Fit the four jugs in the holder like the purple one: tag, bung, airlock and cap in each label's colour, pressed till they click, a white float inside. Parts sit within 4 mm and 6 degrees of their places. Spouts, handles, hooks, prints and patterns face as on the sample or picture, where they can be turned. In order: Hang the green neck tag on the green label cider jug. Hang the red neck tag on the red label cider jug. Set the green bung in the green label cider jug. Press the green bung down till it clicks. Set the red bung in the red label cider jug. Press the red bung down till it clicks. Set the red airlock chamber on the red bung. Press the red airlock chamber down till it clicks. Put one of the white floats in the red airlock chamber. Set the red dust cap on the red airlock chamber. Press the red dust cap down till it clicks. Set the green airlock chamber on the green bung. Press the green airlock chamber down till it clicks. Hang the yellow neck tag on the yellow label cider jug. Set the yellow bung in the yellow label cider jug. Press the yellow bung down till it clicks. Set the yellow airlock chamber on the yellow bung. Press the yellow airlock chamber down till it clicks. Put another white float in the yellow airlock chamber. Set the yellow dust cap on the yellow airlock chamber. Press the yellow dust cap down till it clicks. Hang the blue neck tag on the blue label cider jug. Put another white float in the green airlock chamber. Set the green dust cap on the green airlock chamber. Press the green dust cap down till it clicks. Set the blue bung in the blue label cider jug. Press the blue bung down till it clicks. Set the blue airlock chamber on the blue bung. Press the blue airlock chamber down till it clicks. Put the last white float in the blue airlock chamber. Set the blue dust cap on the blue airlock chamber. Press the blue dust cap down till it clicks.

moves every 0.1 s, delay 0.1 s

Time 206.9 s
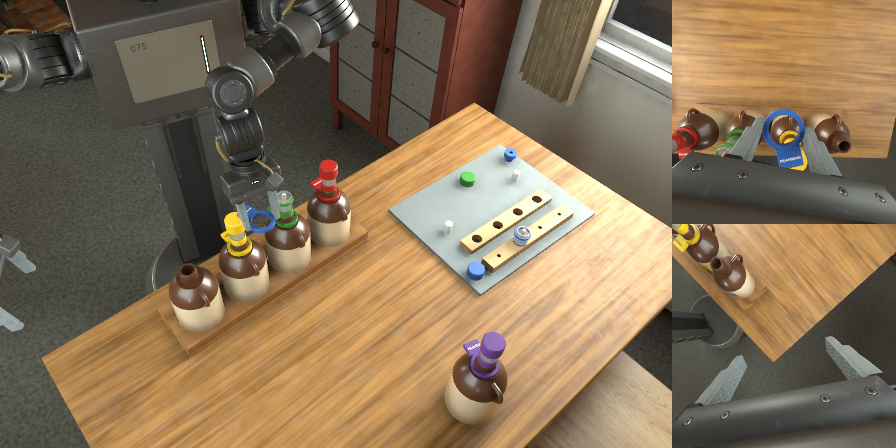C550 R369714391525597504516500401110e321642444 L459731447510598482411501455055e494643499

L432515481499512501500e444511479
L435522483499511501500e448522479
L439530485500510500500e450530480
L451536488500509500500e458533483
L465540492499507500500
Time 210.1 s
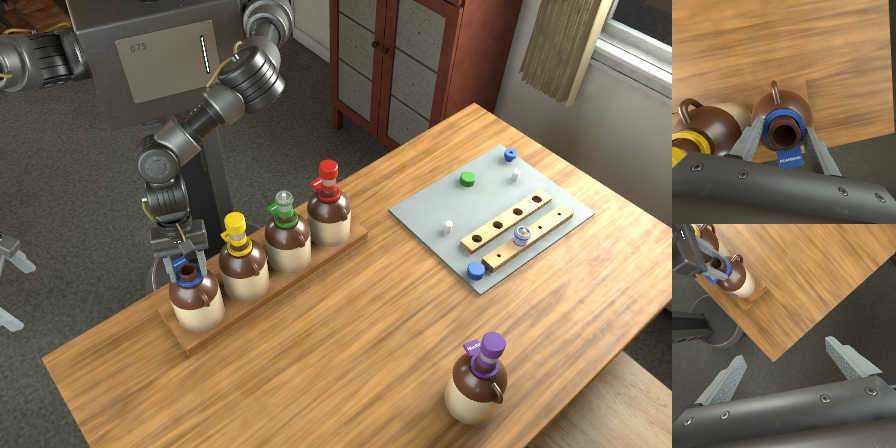C550 R369714391525597504516500401110e321642444 L424763437505598480403500474055e464668486

hold
L500500500500500500512
hold
hold
hold
L500498501
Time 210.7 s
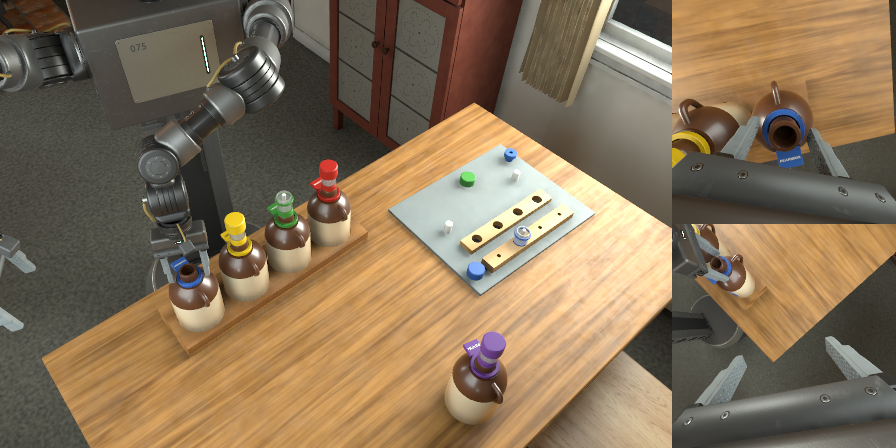C550 R369714391525597504516500401110e321642444 L424763437505598480403500474067e464668486

L500491501
L502481501
L511467502501500500500
L523461505501500500467
L543466508502499500500
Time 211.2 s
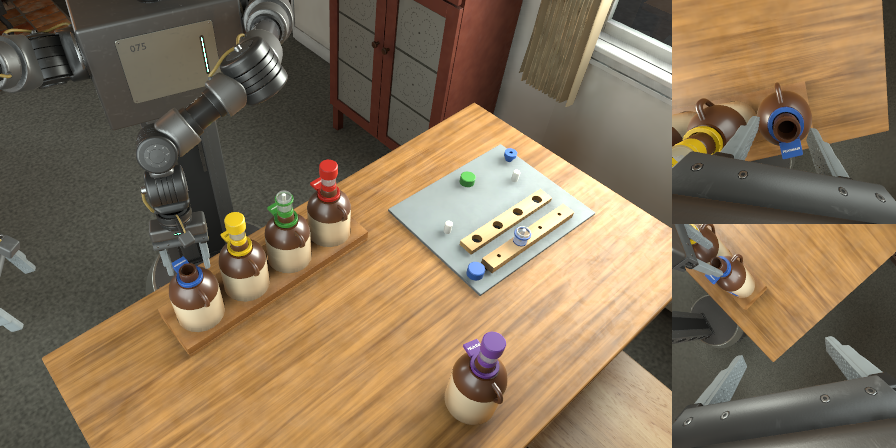C550 R369714391525597504516500401110e321642444 L428752438505598481403500474067e468660487

L559477513e553476514
L569490515503498501500e560484516
L571498517
L571504518503498501500
L569507520503499500500
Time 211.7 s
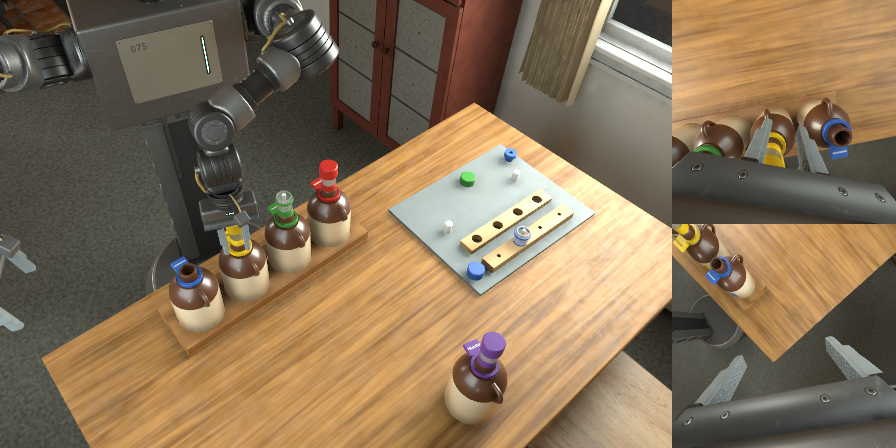C550 R369714391525597504516500401110e321642444 L458747445504599484404500472034e496654495

L567510521503498500500
L567512522503499500500
L567514523502498501500e549505529
L567515525502499501500
L565516526502498501500
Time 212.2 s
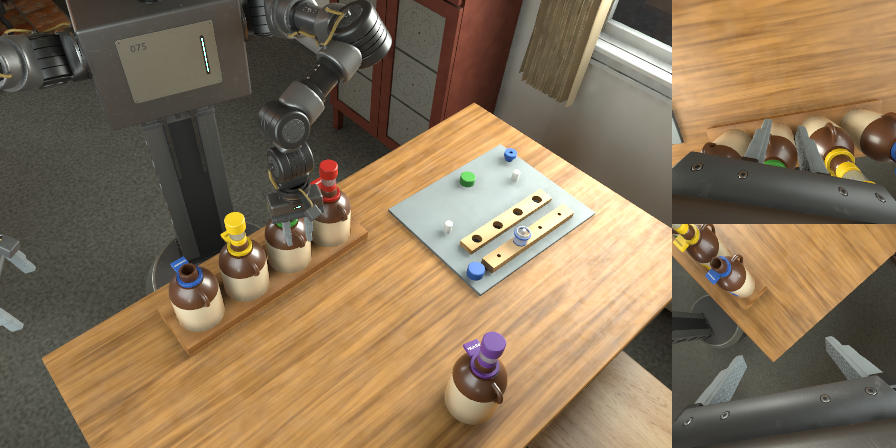C550 R369714391525597504516500401110e321642444 L490753456504599488405500470034e520656508

L565517527503499500500
L564518528503498500500
L564519528
L563520529502498501500e535520537
L561521530502499501500e532523537
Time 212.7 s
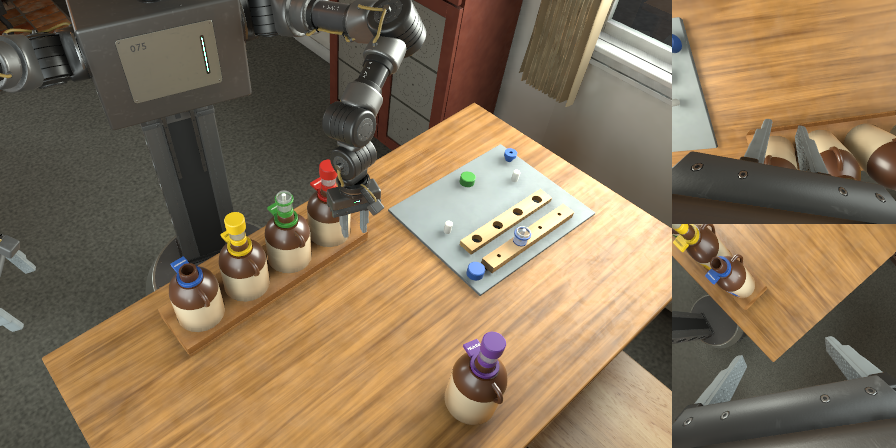C550 R369714391525597504516500401110e321642444 L521762469503600492405500468034e539663525

L561522532503499501500e529527536
L561522533502499500500
L559523533502498500500
L558524534502498500500e518524532
L556524534502499500500e515523529
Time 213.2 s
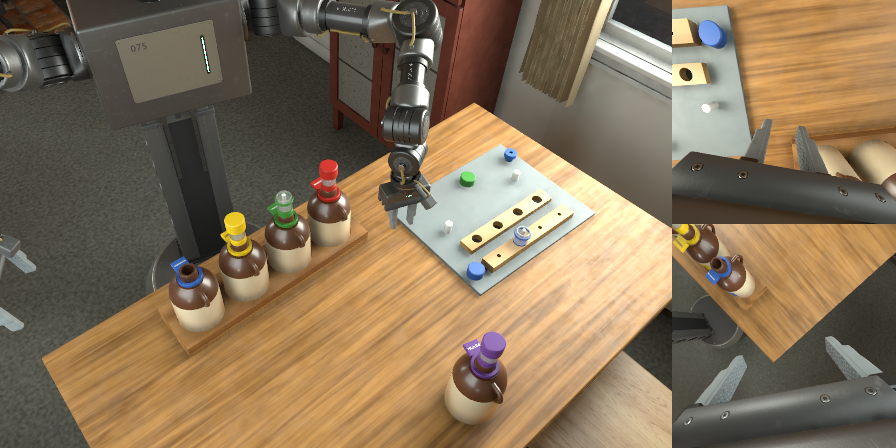C550 R369714391525597504516500401110e321642444 L550772485501600496406500465034e550674542

L557526536502499500500e512522526
L556528536502499500500e510521522
L552529535502498501500e506523516
L543527530e504520512
L533524524501499500500e503520506
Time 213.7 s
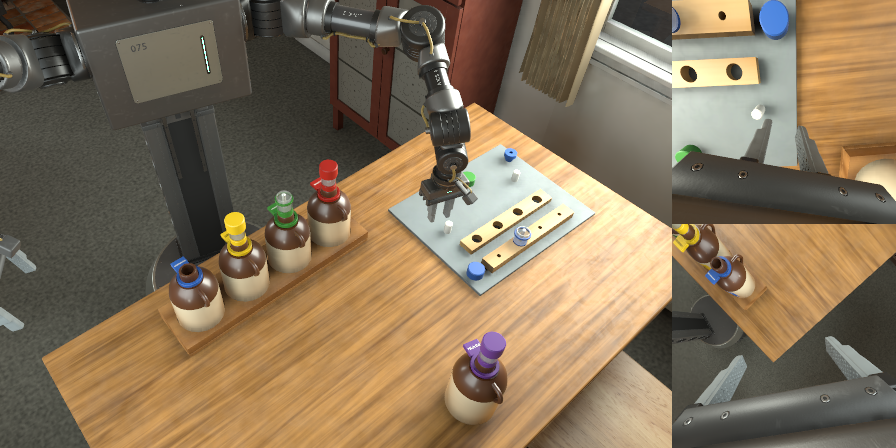C550 R369714391525597504516500401110e321642444 L575786502500600499407499463034e554685551

L521520516e501517503
L511513508e501514501
L504507503
L501502500
hold
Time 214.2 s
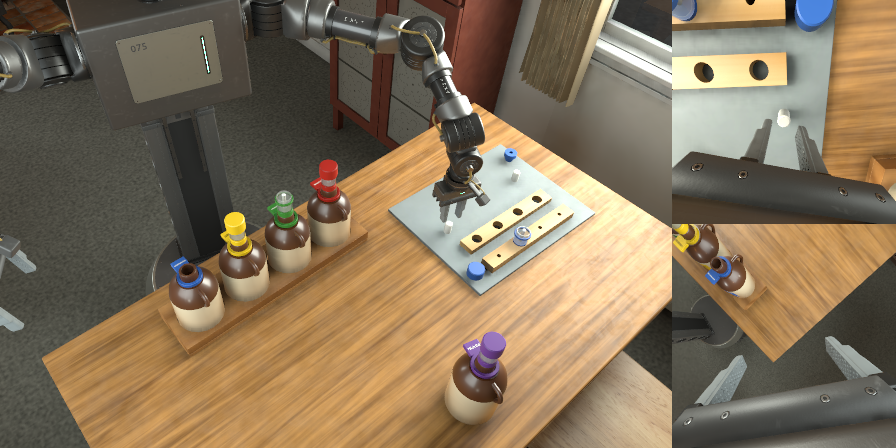C550 R369714391525597504516500401110e321642444 L581792506500600500407500463034e555690553

hold
hold
L500507500
L500514500
L500518501
L500515500
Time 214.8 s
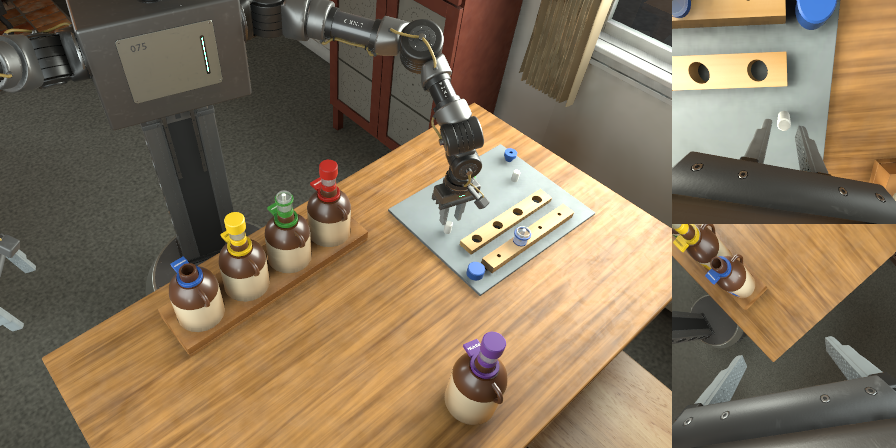C550 R369714391525597504516500401110e321642444 L581796506500600500407500463034e554693551

L500511500
L500506500
L500503500
hold
hold
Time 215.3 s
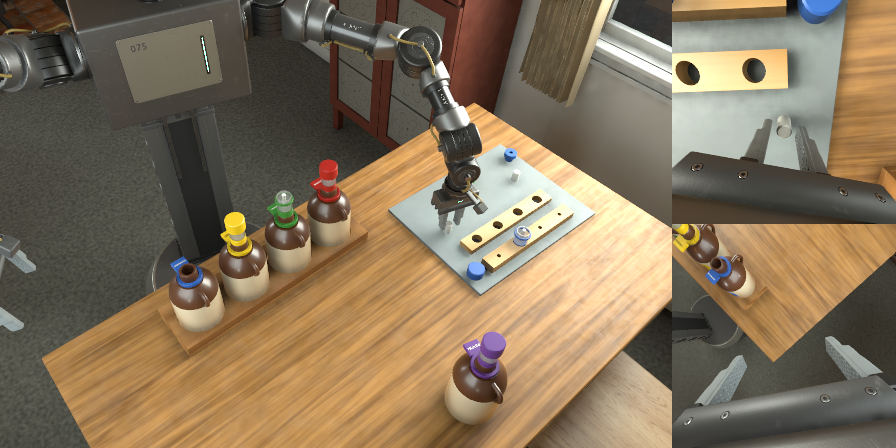C550 R369714391525597504516500401110e321642444 L581799506500600500407500463034e553695550

hold
L500499500501500500481
hold
hold
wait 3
L499496500500500500494
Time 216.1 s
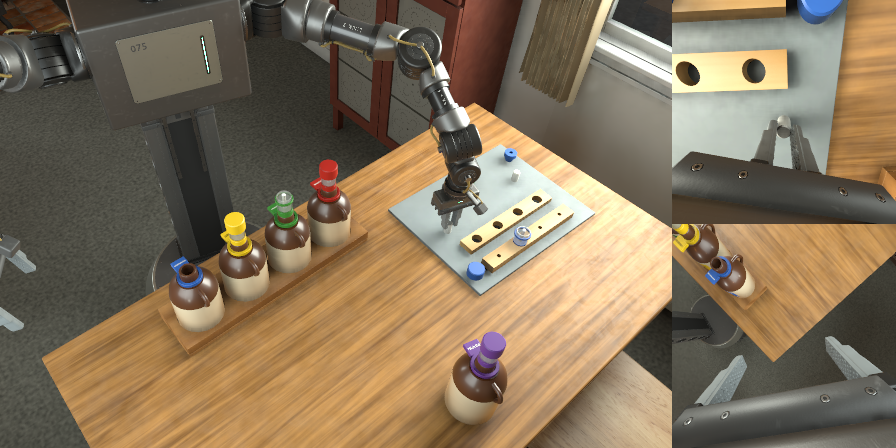C550 R369714391525597504516500401110e321642444 L581799506500600501407500463020e553695549

L497489500
L488478497
L475467495
L462458491
L453454490
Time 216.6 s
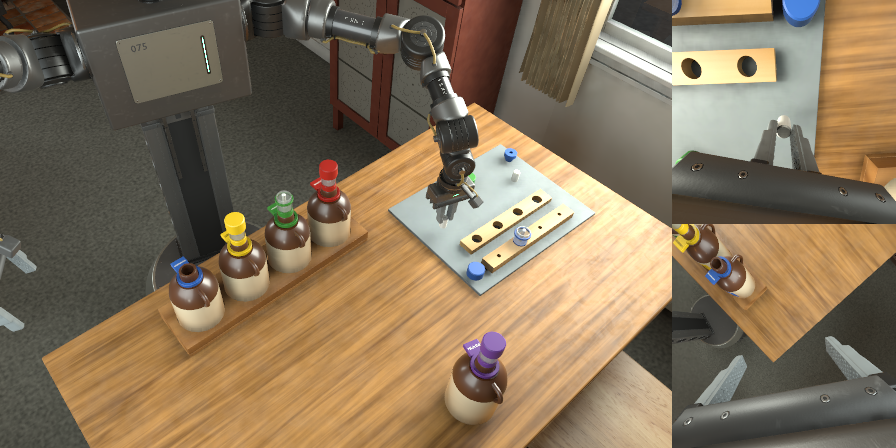C550 R369714391525597504516500401110e321642444 L573788504501600500407501463020e555688554

L448454487500500501500
L445456487
L445458487e497474493
L443458487e493467485
L442459486e490466479
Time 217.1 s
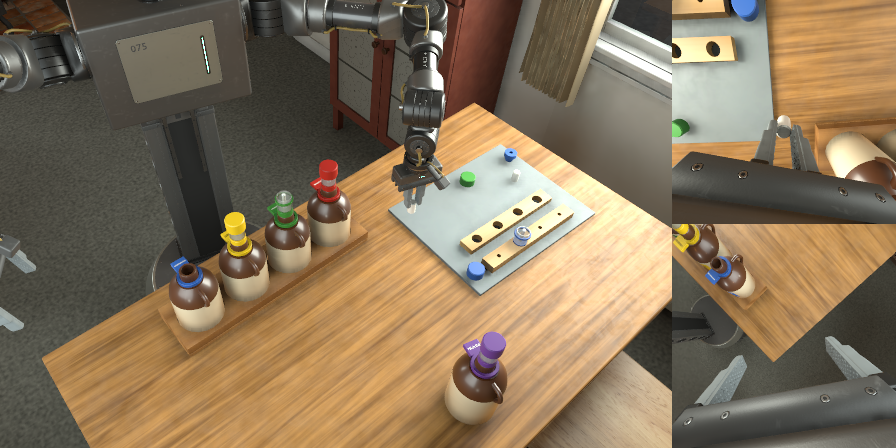C550 R369714391525597504516500401110e321642444 L547767498500600500407500463020e555675554

L442460486e487464476
L441461486e484464474
L441462486e479460471
L440463487e477464470
L440464487e475468469
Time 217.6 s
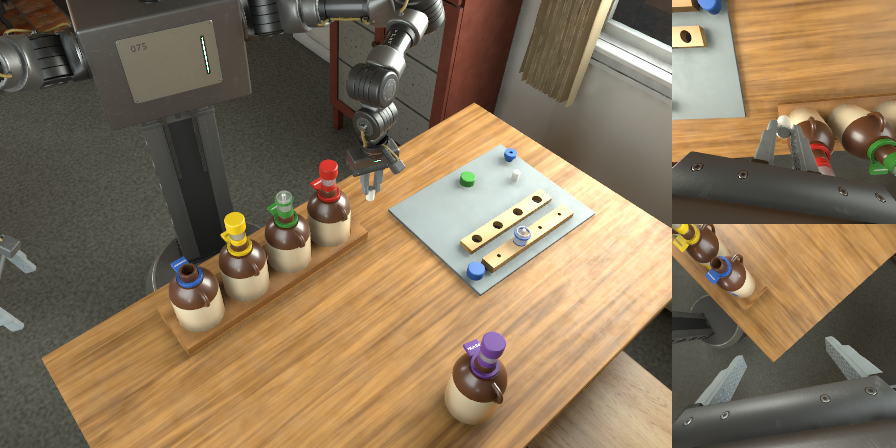C550 R369714391525597504516500401110e321642444 L520748491500600500407500463020e546658541

L439465486e470466469
L439467485e464463468
L439469485e462466469
L437472485e461473468
L442480487
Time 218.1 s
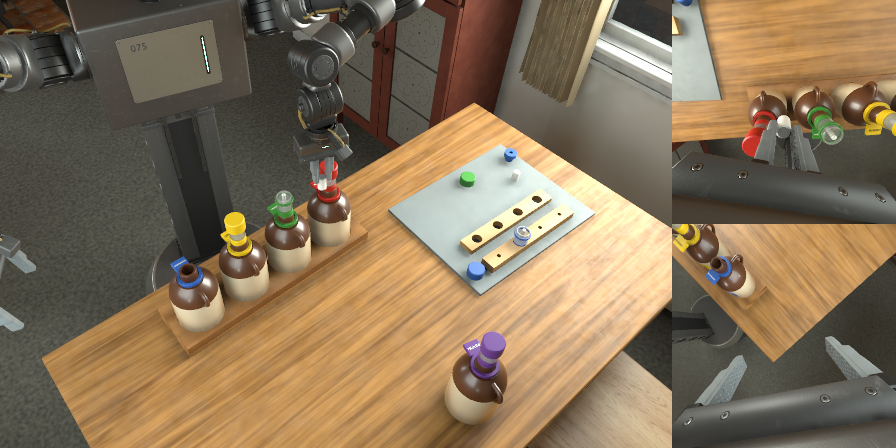C550 R369714391525597504516500401110e321642444 L491732484500600500407500463020e530642526

L449490489
L463500491
L479508495
L492509498
L499506500
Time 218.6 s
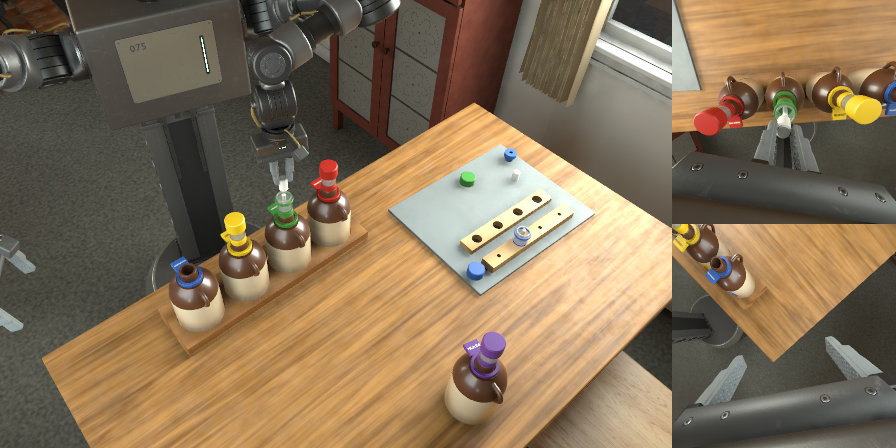C550 R369714391525597504516500401110e321642444 L475732480500600501407500463020e520641516

hold
hold
hold
hold
L500502499
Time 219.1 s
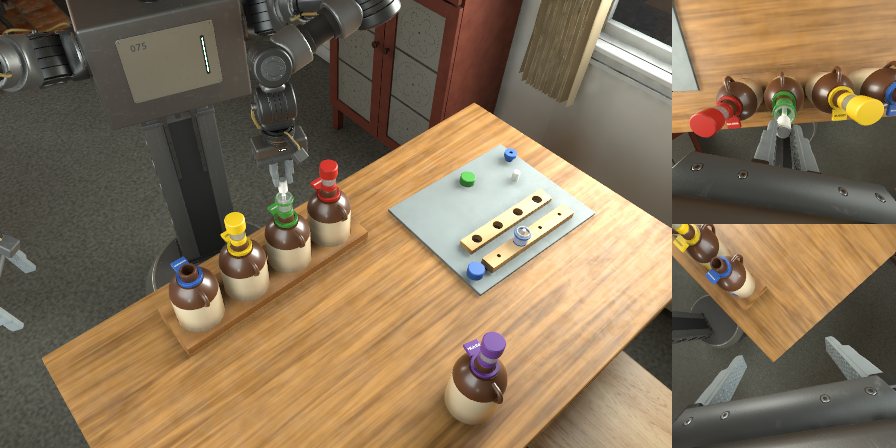C550 R369714391525597504516500401110e321642444 L475732480500600500407500463020e520642516

L500504499
L500506499
L500506500
L500506500
L500506500
